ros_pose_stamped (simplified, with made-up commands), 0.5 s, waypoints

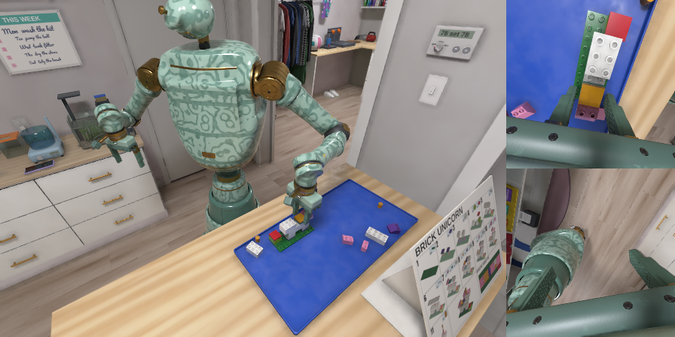R 242 -335 148, -3 0 -100, 0 -100 0, 110. L 273 394 81, 1 0 -100, -61 -80 0, 42. Base. Camera 826 426 686, -76 -27 -60, -32 95 -3
right_pose: {position: {x: 0.2417, y: -0.3353, z: 0.1477}, orientation: {x: 1.000, y: -0.001, z: -0.015, w: 0.000}}
right_gripper: {position: 0.1100}
left_pose: {position: {x: 0.2731, y: 0.3940, z: 0.0805}, orientation: {x: -0.948, y: 0.319, z: -0.002, w: 0.001}}
left_gripper: {position: 0.0417}
base: {forward: 0.0000, left: 0.0000, turn_left: 0.000}

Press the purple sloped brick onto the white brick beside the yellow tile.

right_pose: {position: {x: 0.2413, y: -0.3358, z: 0.1477}, orientation: {x: 1.000, y: -0.001, z: -0.015, w: 0.000}}
left_pose: {position: {x: 0.2719, y: 0.3968, z: 0.0972}, orientation: {x: -0.949, y: 0.314, z: -0.003, w: 0.002}}
base: {forward: 0.0002, left: 0.0001, turn_left: -0.001}
